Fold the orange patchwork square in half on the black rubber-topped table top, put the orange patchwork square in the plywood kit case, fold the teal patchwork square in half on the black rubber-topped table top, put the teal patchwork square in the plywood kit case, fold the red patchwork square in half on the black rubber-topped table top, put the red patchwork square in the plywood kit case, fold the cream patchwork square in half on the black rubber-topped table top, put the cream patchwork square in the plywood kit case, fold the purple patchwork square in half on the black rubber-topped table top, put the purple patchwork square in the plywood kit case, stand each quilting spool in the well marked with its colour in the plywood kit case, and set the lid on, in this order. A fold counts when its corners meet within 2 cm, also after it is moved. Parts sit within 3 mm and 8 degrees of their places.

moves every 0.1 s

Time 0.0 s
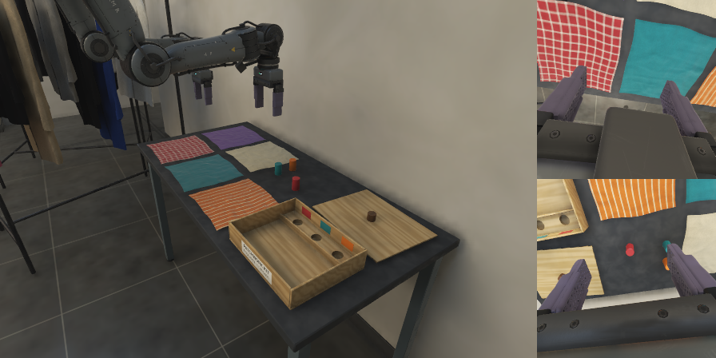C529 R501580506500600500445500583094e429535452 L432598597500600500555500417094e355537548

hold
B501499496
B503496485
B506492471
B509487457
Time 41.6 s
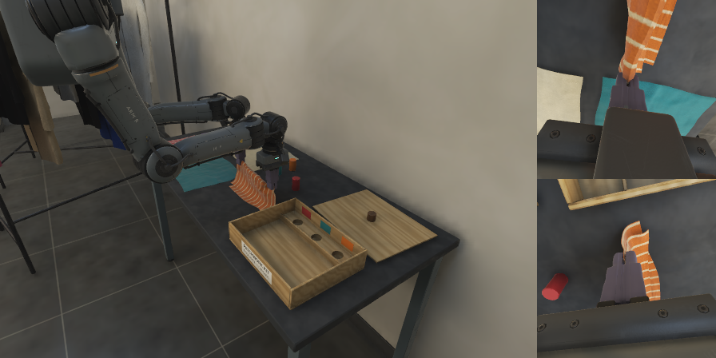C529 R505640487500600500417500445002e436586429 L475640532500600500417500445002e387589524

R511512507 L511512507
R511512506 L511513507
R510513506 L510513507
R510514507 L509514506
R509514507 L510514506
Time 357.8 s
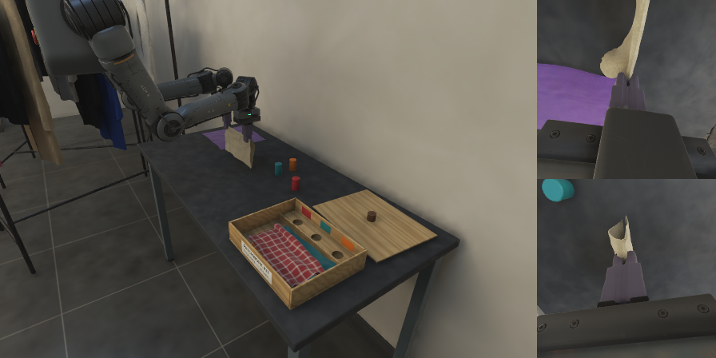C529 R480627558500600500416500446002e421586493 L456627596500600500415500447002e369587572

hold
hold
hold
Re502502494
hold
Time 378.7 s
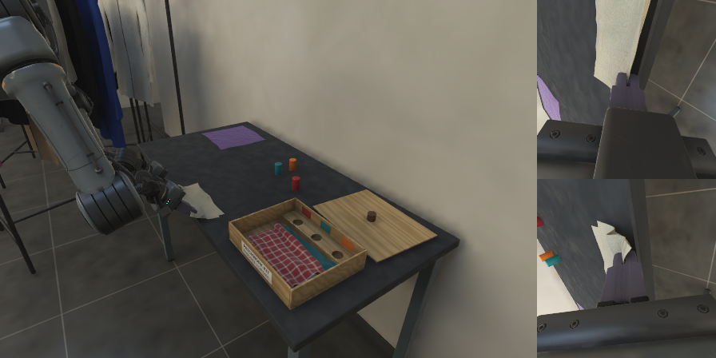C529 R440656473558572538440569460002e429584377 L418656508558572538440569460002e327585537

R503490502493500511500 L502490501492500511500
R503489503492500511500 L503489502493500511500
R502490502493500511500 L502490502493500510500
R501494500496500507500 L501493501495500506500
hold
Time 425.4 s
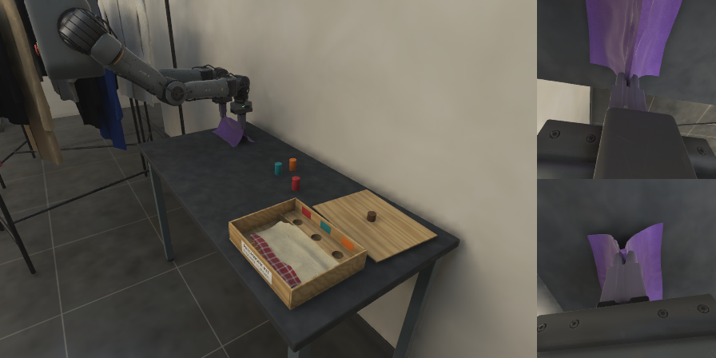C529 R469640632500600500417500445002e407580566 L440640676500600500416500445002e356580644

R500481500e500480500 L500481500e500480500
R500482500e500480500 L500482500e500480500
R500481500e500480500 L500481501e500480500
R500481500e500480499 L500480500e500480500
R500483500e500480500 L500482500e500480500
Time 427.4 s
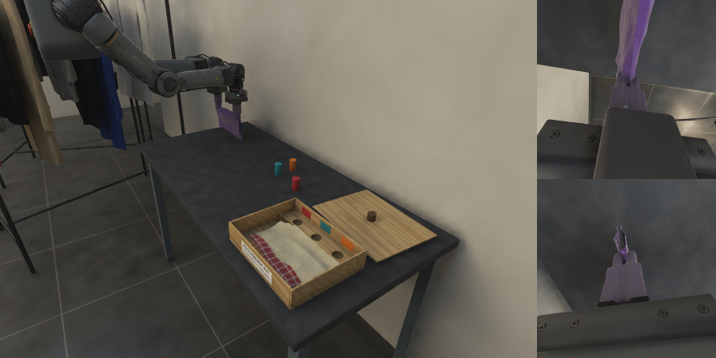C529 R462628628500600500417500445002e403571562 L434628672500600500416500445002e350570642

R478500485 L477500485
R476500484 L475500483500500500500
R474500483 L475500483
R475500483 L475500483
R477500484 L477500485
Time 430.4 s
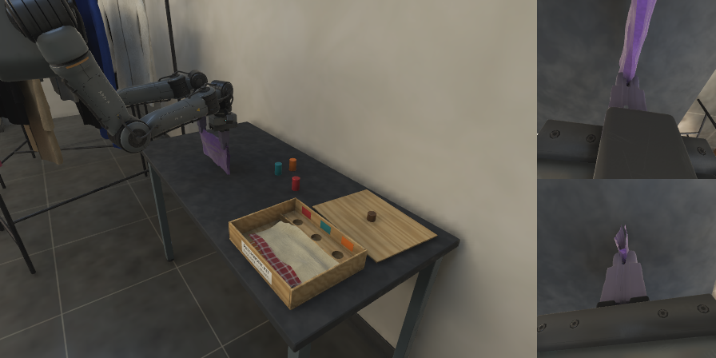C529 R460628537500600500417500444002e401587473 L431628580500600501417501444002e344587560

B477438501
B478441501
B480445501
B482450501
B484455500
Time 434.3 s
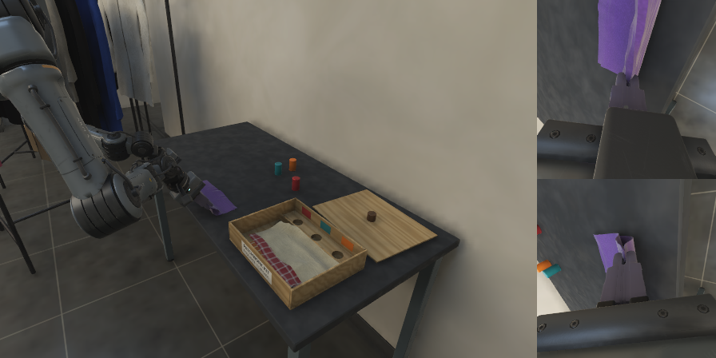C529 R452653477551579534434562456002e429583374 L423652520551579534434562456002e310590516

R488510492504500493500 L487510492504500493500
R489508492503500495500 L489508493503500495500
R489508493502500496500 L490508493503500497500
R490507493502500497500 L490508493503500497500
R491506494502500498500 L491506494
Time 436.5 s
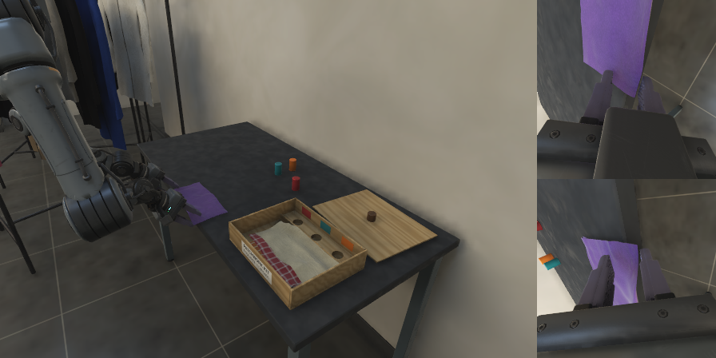C529 R442660470559571539441571461040e425585374 L413660514559571539441571461040e303590513

hold
hold
R500500500500500500518 L500500500500500500518
hold
hold
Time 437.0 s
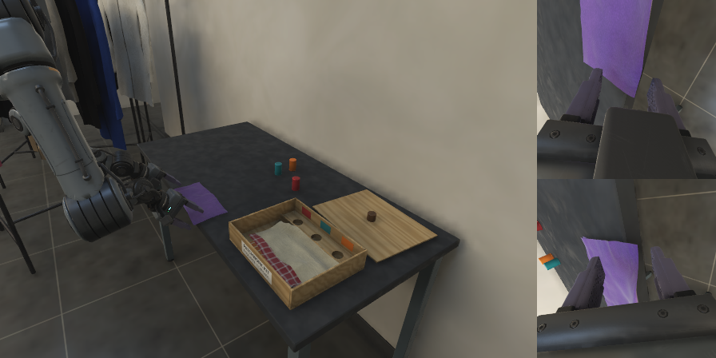C529 R442660470559571539441571461058e425585374 L413660514559571539441571461058e303590513

hold
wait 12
R502502503501500498496 L503502501501500498496
R504504506502500497490 L506503501502500496490
R505504506502500497500 L507504502502500496500
R505502503502500496482 L505503503502500497482
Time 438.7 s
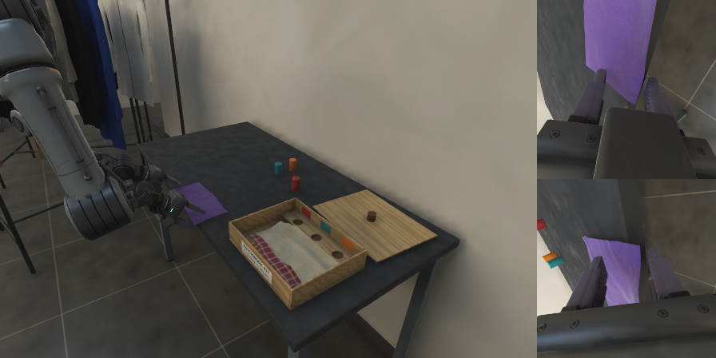C529 R443661472562567541444574463044e424586376 L415661514562567541444574463042e305590512

R503501501502500497500 L503502502502500497500
R500501501502500498492 L500500500502500498492
R498500500 L499499499501500499500
R498499499500500500492 L498499499500500499492
R498498498 L498499499
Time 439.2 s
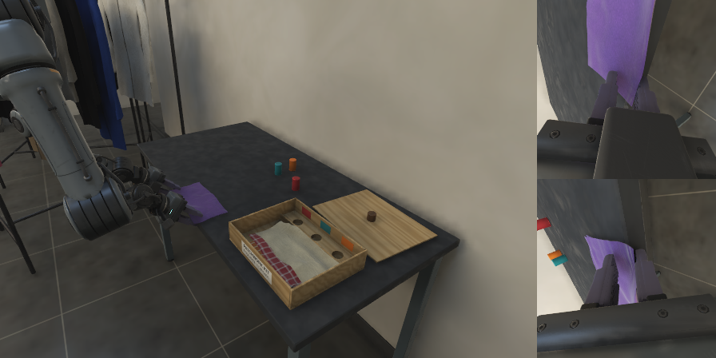C529 R443661472563565542446576464024e423587377 L415661514564564542447577464024e305590512

R498498498500500500493 L498498499500500500493
R498498499 L498498499
R499498500500500500493 L499498499500500500493
R499499500 L499499499
R499499499500500499490 L500499499500500500490
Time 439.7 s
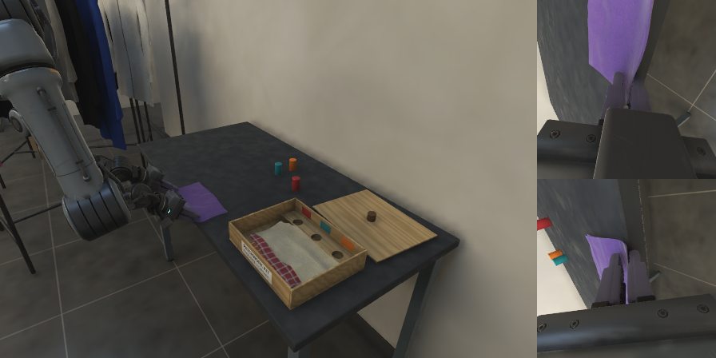C529 R443660471564564542446576464004e423586376 L414660514564564542447577464004e304590512

L499500499
hold
R497501498 L497501498
hold
hold
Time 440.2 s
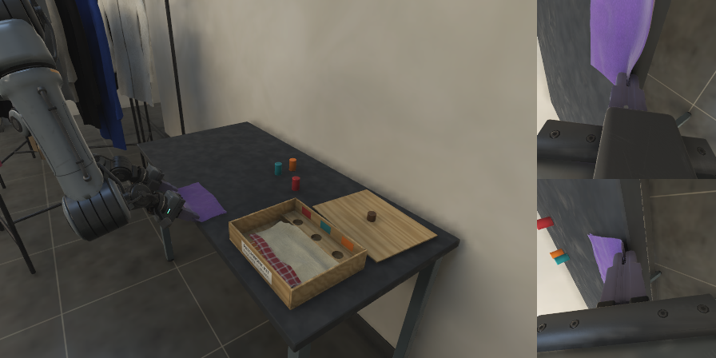C529 R442660471564564543447577464002e422587376 L414660514564564542447577465002e304590512

hold
R500497500498500503500 L499496500498500503500
R501492500497500506500 L500492501497500505500
R503488502496501506500 L503489502496500506500
R504488502496500506500 L505487503496500506500
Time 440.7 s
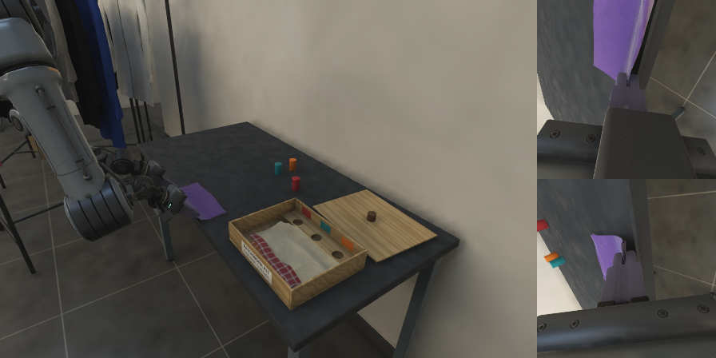C529 R443656472559570539441571461002e425585375 L415656514559570539441571461002e304590513

R506486505495500508500 L506486505495500508500
R508484505493500511500 L508485505493500511500
R509483507493500512500 L511483506492500512500
R510483508493500511500 L511482506492500511500
R510483508492500512500 L511483507492500512500
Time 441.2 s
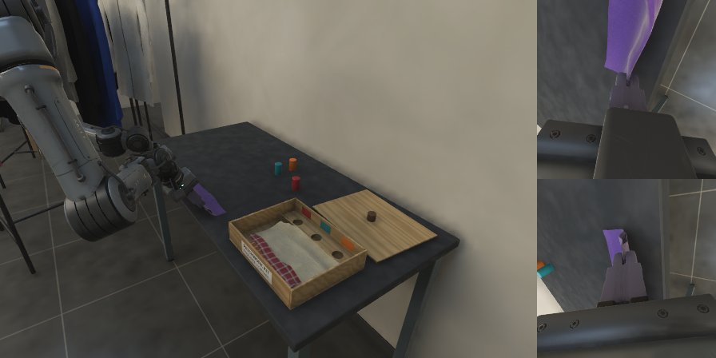C529 R448647475544585529429553453002e427583372 L420647517544585529429552453002e309590516

R511482508492500512500 L511483509492500512500
R513483508492500512500 L512483509492500512500
R514484507492500512500 L513483508492500512500
R515485507492500512500 L514485509493500512500
R517486508492500511500 L514487510493500512500
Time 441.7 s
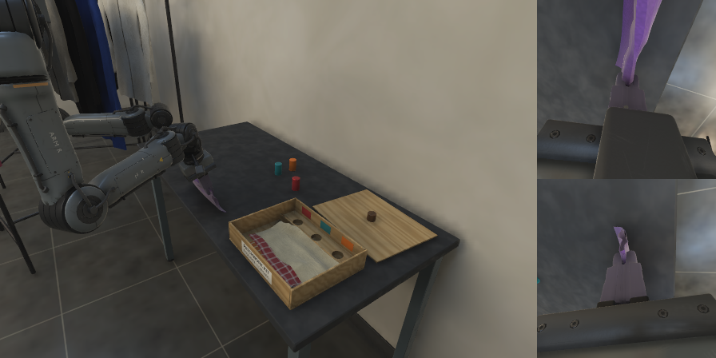C529 R455639479522596515420527447002e405593387 L427639522523596515420527447002e323593508

R516487510492500511500 L514487510492500512500
R515487510492500511500 L514487509492500511500
R513490508494500509500 L513490507494500510500
R511493507495500507500 L511493507496500508500
R510495507495500507500 L510495506496500507500
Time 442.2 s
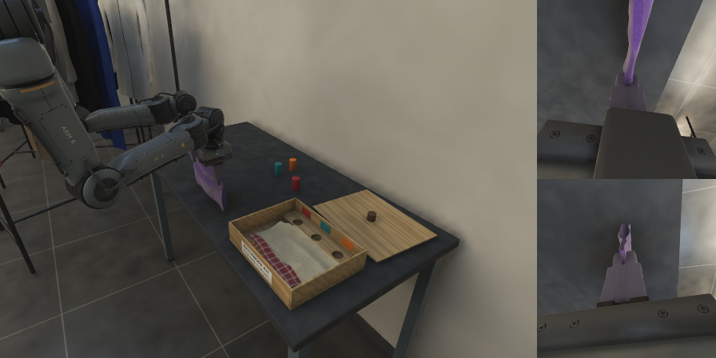C529 R462633484505600503417506445002e405592409 L434633527504600503417505445002e343591506

R509495507496500506500 L509496506496500506500
R506496504498500503500 L506497504
R502499501499500501500 L502499501499500501500
hold
hold
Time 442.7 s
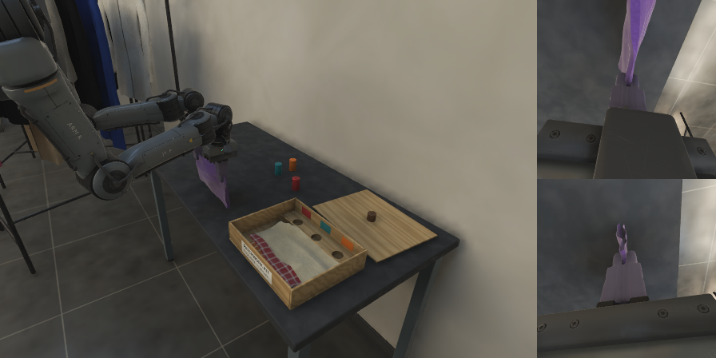C529 R464632485500600500417500445002e408590416 L436632528500600500416500445002e349590507

hold
hold
R500499499 L499499500
R500493499e500492500 L499493500e500492501
R500484500e500483500 L500484500e500483501
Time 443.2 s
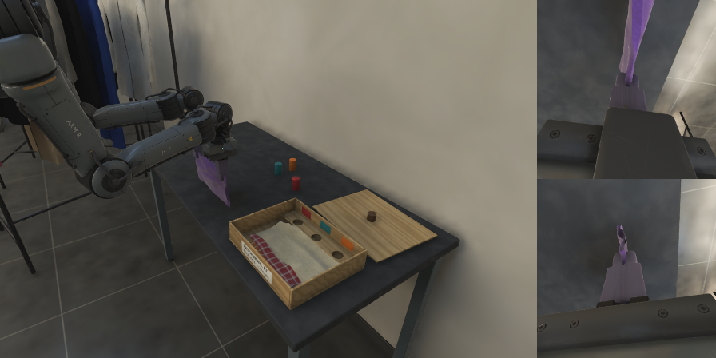C529 R464630485500600500417500445002e408589415 L435630528500600500416500445002e349589507

R500477501e500478501 L501477500e501478501
R500474500e500479501 L500474500e501479501
R500476500e500480501 L500476500e500480501
R500479500e500480501 L500480501e500480501
R500480500e500480500 L500481500e500480500
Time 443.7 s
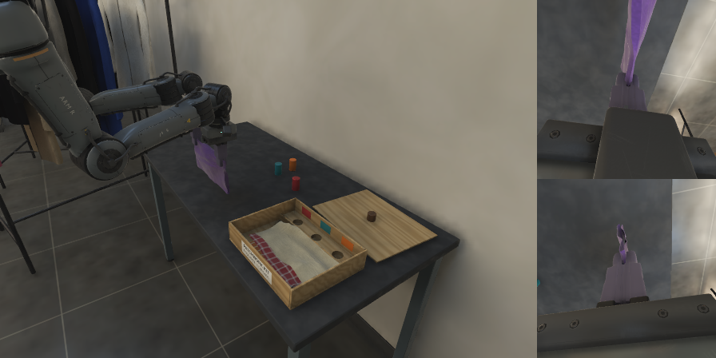C529 R464617485500600500417500445002e408577416 L436617528500600500416500445002e349577507

R500484500e500480499 L500484500e500480499
R500492500e500485499 L500491500e499485498
hold
hold
hold
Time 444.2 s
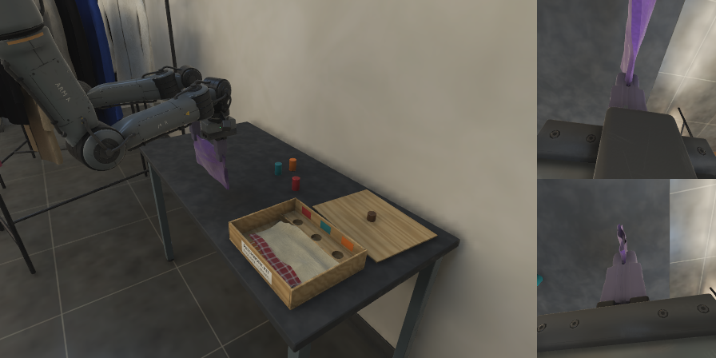C529 R464614485500600500417500445002e408571416 L436614528500600500416500445002e349571507

hold
hold
hold
hold
hold
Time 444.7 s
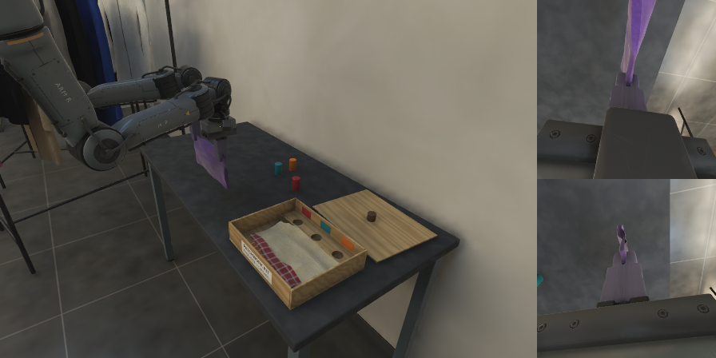C529 R464614485500600500417500445002e408571416 L436613528500600500416500445002e349571507

hold
hold
hold
hold
hold
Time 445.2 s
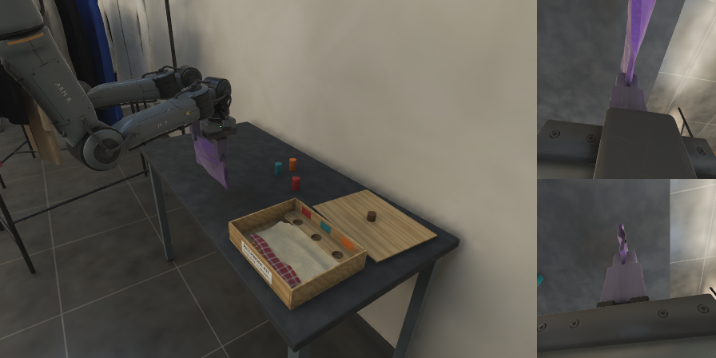C529 R464613485500600500417500445002e408571416 L436613528500600500416500445002e349571507

hold
hold
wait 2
R505500499500497500500 L500501495500496500500
R510501499500493500500 L499501491500492500500
R514501499500490500500 L499501488500490500500
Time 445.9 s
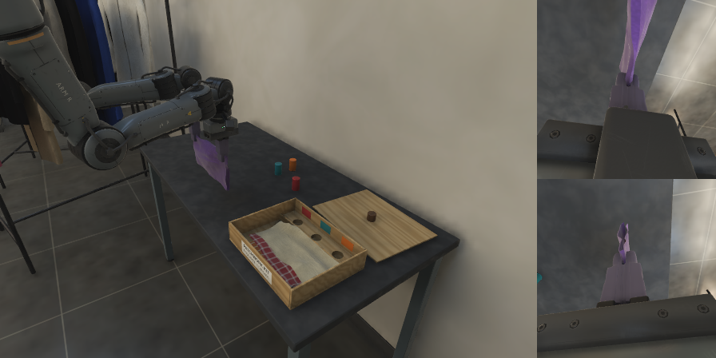C529 R466614485500600500420500440002e408571416 L435614526500600500420500440002e348571507

R516501499500488500500 L500502486500488500500
R517501499500487500500 L501502483500486500500
R518502499500486500500 L501502482500486501500
R519502500500485500500 L501502480500485501500
R519502501500484500500 L502502479499484500500
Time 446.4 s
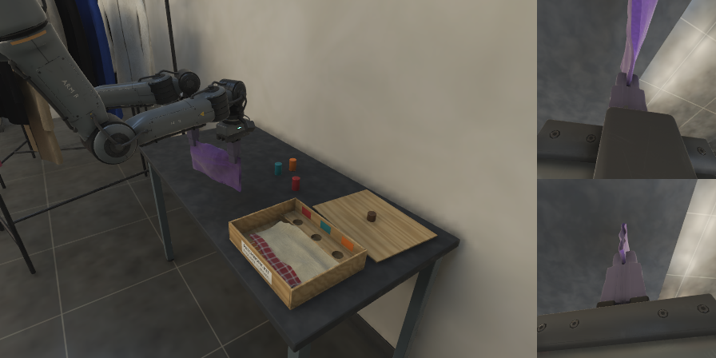C529 R475615485500600500438500422002e414569420 L436615516500600500438500422002e348571506

R519501501500484500500 L502502478499484500500
R518502501500484500500 L503502478500484500500
R516502502500485500500 L504502478500485500500
R515502502500486500500 L505502478500486500500
R514502502500486500500 L505502480500486500500
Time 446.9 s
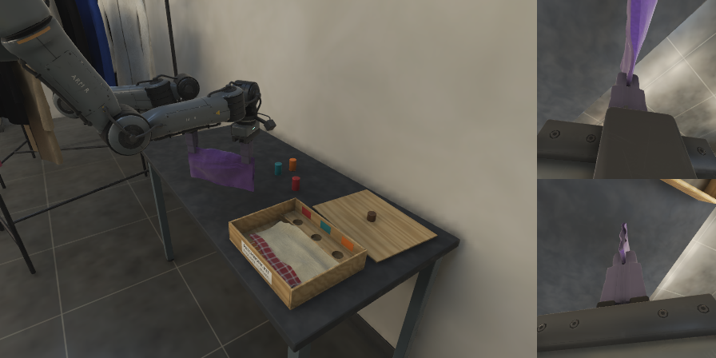C529 R484616486500600500461500408002e421565424 L437616506500600500461500408002e350571504

R512501502500487500500 L505501482500487500500
R510501502501490500500 L504501484500489500500
R507501502501492499500 L504501487500492500500
R504501501500495499500 L502501492500495500500
hold
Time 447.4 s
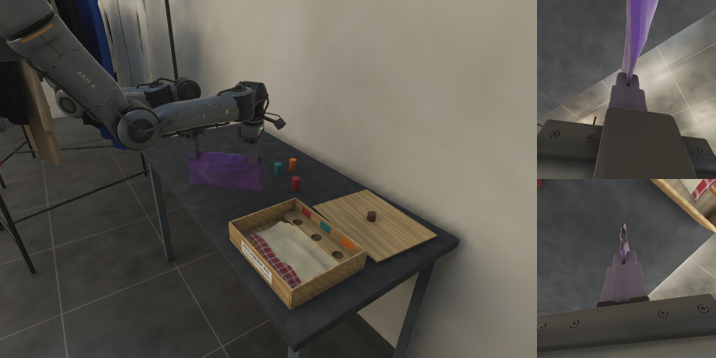C529 R490617487500600500480500402002e426563425 L440617496500600500481500402002e353570502

hold
hold
hold
B502501496
B505502486
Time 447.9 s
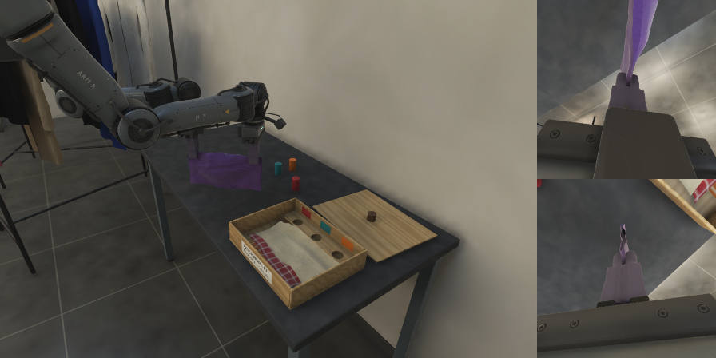C529 R490617487500600500480500402002e426563425 L440617496500600500481500402002e354570503

B509504475
B514505464
B518506454
R501499500 B521507445
B523508438
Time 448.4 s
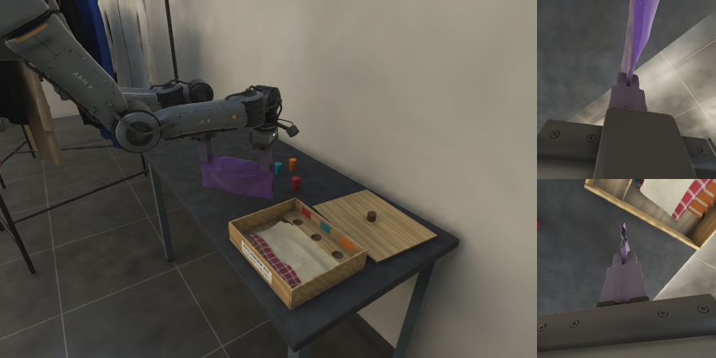C529 R501616472500600500466500406002e428563420 L453617489500600500466500406002e368570508

B525509432
B527510427
B529510424
B530510423
B529509423
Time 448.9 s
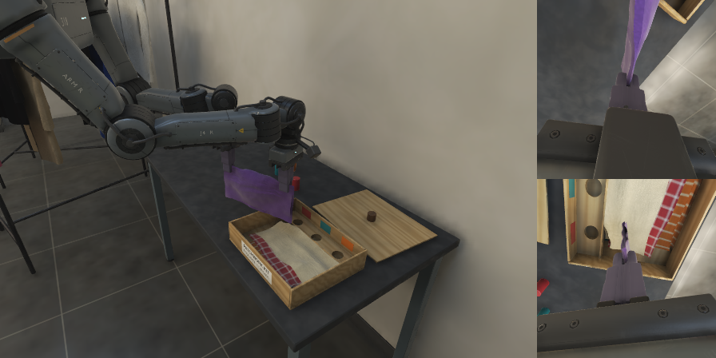C529 R514616441500600500441500419002e430563412 L473617471500600500442500419002e397570513

B528509425
B526509430
R500500500500500501500 B524508435
B522507442
B519507450
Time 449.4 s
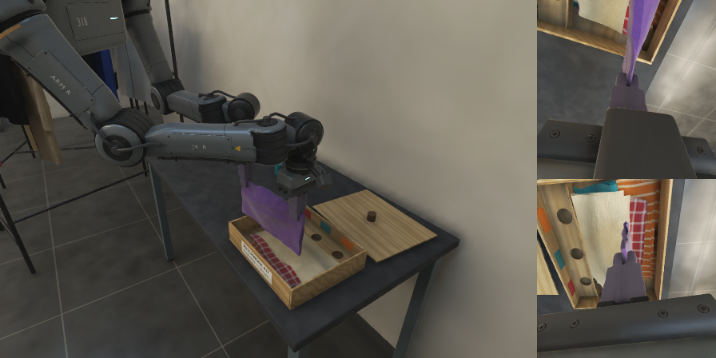C529 R519616409500600500422500437002e430562403 L487617449500600501422500437002e424570509

B515506460
B511504470
B507503481
B503501492
hold
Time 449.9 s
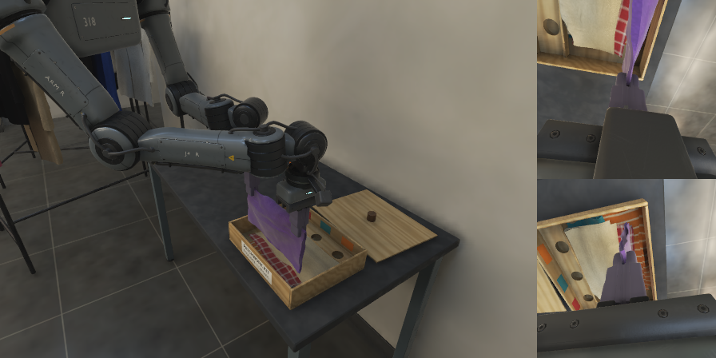C529 R518616397500600500416500446002e430562400 L491617440500600500416500445002e434570506

hold
hold
R500500500
hold
hold
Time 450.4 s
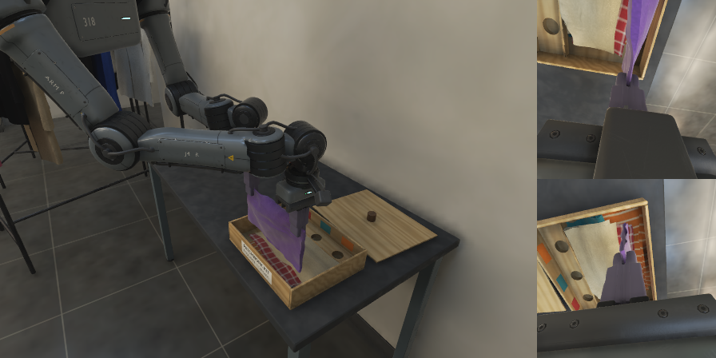C529 R518617397500600500416500446002e430562400 L490617440500600500417500445002e434570506

hold
hold
hold
R500501500 L500501500
R500506500e500506500 L500506500e500506500
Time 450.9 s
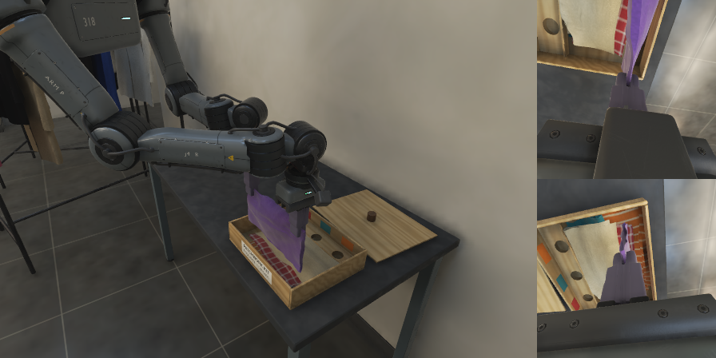C529 R518617397500600500416500446002e430562400 L490617440500600500417500445002e434570506

R500514500e500514500 L500514500e500515500
R500520500e500520500 L499521500e500520500
R500522500e500521500 L499522500e499521500
R500520500e500521500 L500520500e500521500
R500514500e500517501 L500514500e502517501
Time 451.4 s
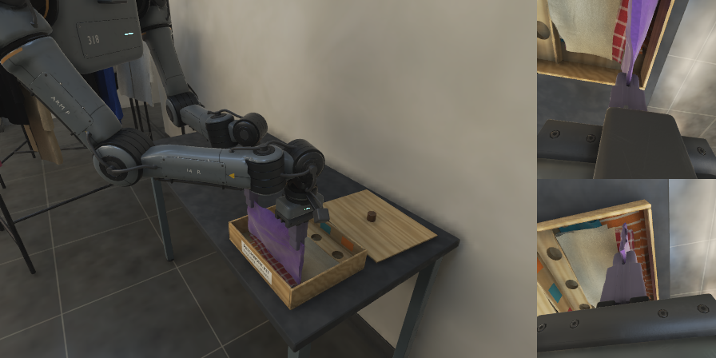C529 R518627397500600500416500446002e430572400 L490627440500600500417500445002e434580506

hold
hold
L501500500
hold
R500501500
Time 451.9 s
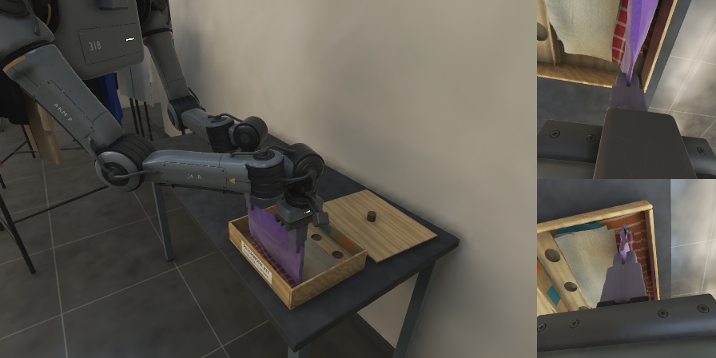C529 R518628397500600500416500446002e430574400 L490629440500600500417500445002e434582506

R500501500 L500501500
R499505503 L498504503
R497510506500499500500 L496509506
R498512507 L497511507
R501511506 L501510505
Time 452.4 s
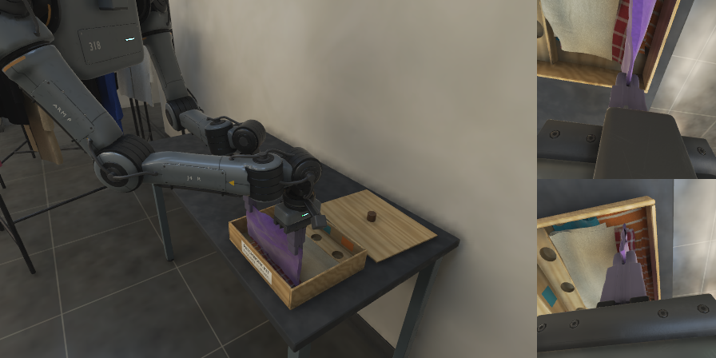C529 R517632399499600500417500445002e429575400 L489632442500600500417500445002e432583507

R506512505500500499500 L507512504500500499500
R510514506501500498500 L510514506501500498500
R511513507502500497500 L510514507501500498500
R510511507 L510512507501500498500
R509511506501500498500 L509511506501500498500
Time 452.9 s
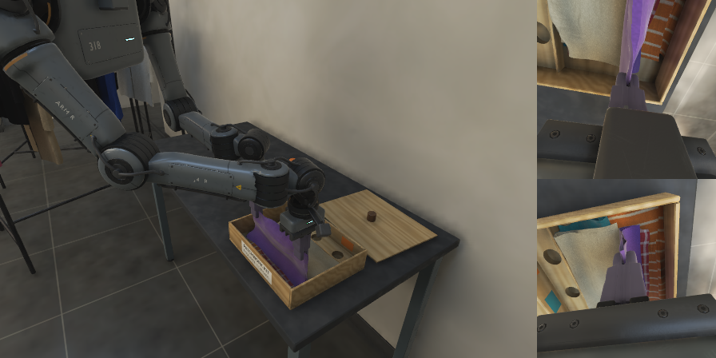C529 R522639403502600502417503445002e433572398 L494639445502600502417503445002e431583506

R510511506501500498500 L510510506501500498500
R510511507502501497500 L511511507501500498500
R511511508502501497500 L511512507502500497500
R511512508502500497500 L511512507502500497500
R512512507502500497500 L511512508502500497500
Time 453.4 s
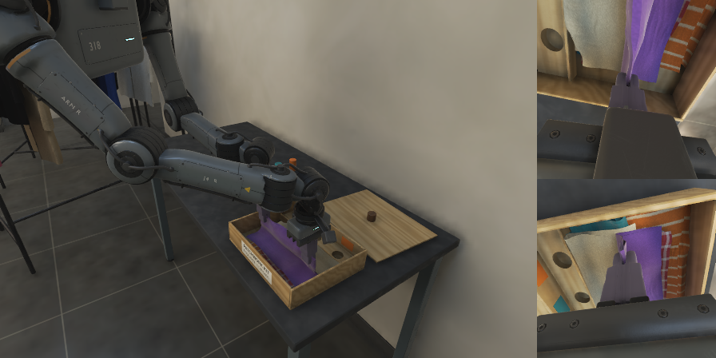C529 R528645407507600505417508445002e437569398 L499645449507600505417508445002e432583506

R511511507502500497500 L511510507502500497500
R510509507 L510509506
R509508507501500498500 L509509506501500498500
R509507506501500497500 L509508506501500498500
R507507504501500498500 L507506505501500498500
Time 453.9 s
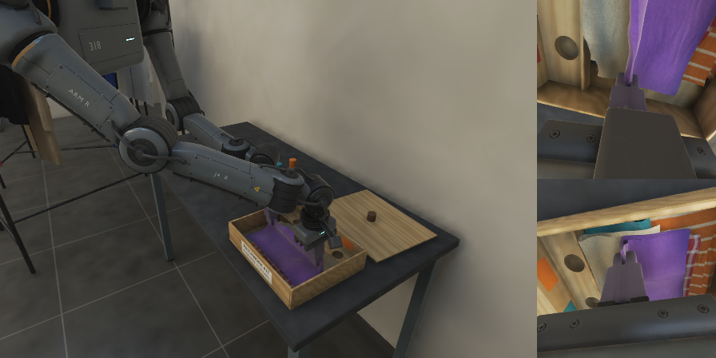C529 R533650410511599507417514445002e443564400 L505650453511599507418513445002e433582505

R505505503501500499500 L505505504501501498500
R505503503 L505504503
R504504503500500499500 L505503503501500499500
R503502502
L501501501
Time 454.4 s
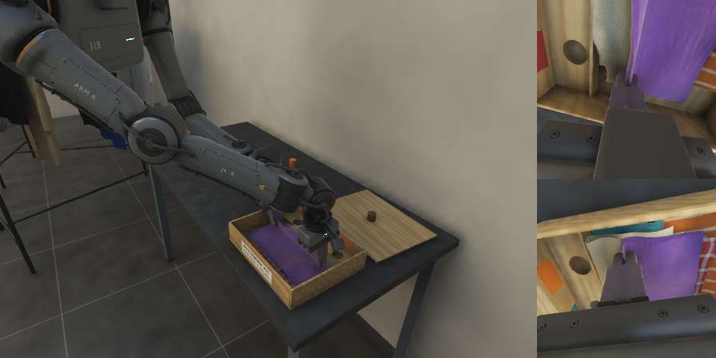C529 R536653412513599508418515445002e448560401 L508652454513599509418516446002e434582505

R500500500
hold
R501500500501500500510 L500500499500500500510
R502500501501500500508 L501499500500500500508
R503499502500500499518 L503499502500500499518
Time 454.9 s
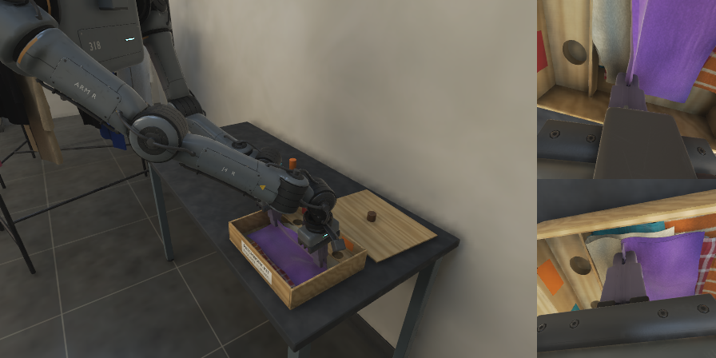C529 R536653412513599509418516446002e449558401 L508653454513599509418516446002e434582505

R505499503501500498500 L505499504501500498500
R505499504502500497526 L505499504502500498516
R506498504502500497500 L506498503502500497500
R505498503502500497500 L506498504502500496500
R505495503502500497500 L504496504502500497500
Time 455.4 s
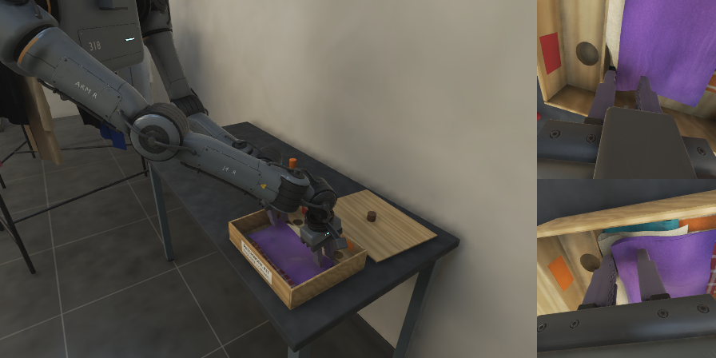C529 R539652414518598512419521446028e449558401 L511652456518598512419522446028e436582507

R502493502 L503493502
R502492501501500499500 L503491501501500499500
R503492502 L503491502
R500490500500500501500 L500490500499500501500
R498486498498500502500 L497487498498500503500
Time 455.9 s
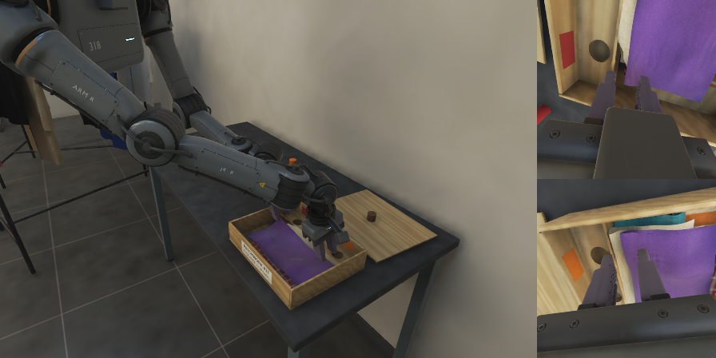C529 R540647415519597513419523446028e446561401 L512647457519597513419523446028e438582510

R495486496497500503500 L495486496498500504500
R494487497498500504500 L494487496498500504500
R492490495498500504500 L492489496497500504500
R490492493497500504500 L489493495497500504500
R486494491497500505500 L485494493497500504500
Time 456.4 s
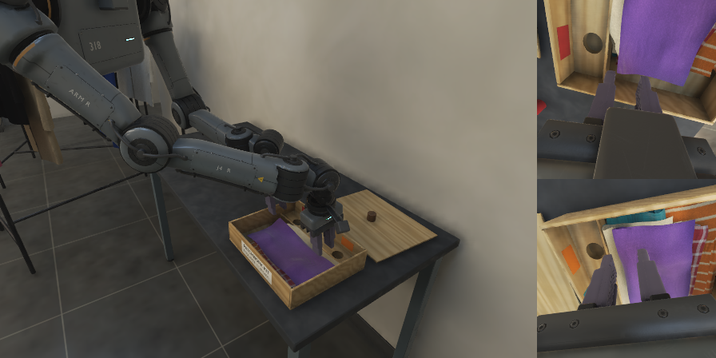C529 R536641412513599508417515446028e443564400 L508641455512599508417514445028e436582510

R484494490497500505500 L483493491497500505500
R485494490497500505500 L483494492497500505500
R486495491497500505500 L486495493497500504500
R492497495 L491497496
L497499499500500501500
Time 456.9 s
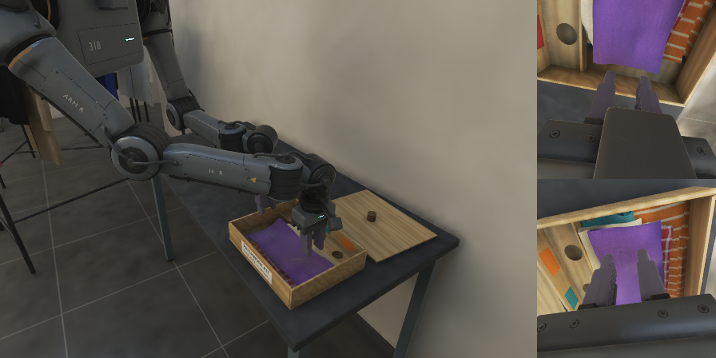C529 R529638407505600503417506445028e439568399 L500638451505600503417506445028e433583509

R500500500
hold
hold
B500500503
B500500510
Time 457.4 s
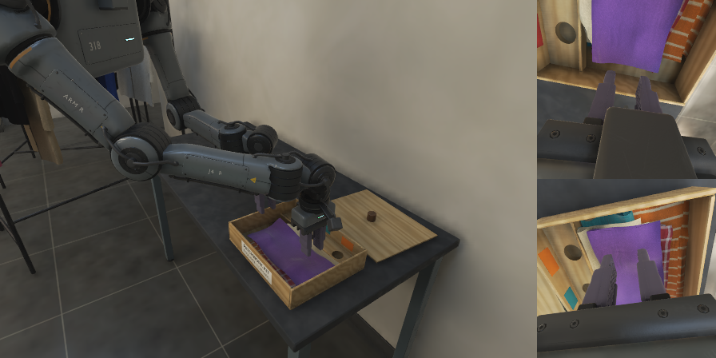C529 R529638408505600503417506445028e439568399 L500638451505600503417505445028e433583509

B500500518
B500500525
B500500532
B499500540
B499500547
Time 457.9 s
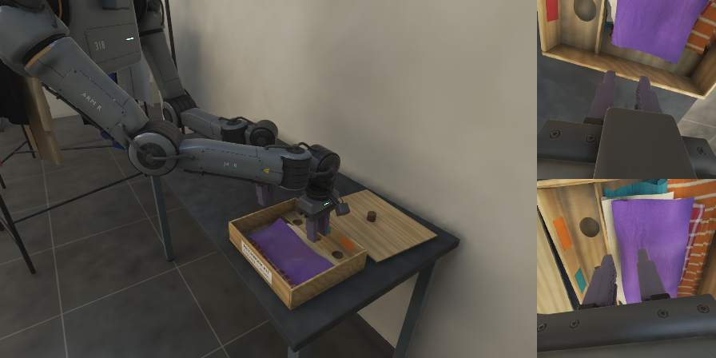C529 R534638423504600504423506436028e446568405 L501637463504600503423505436028e427583514

B500500553
B500500559
B500500564
B500501569
B499501573
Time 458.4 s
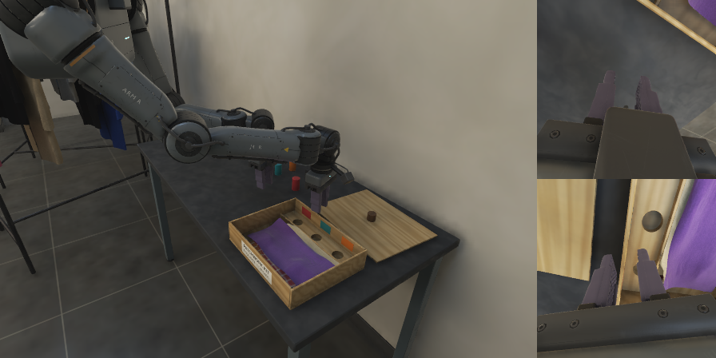C529 R540638458503600504440505420028e458568420 L498638490503600504440505420028e415583522

B499500576
B499500578
B500500580
R500500500500500500500 L500500500 B500500581
B500500582
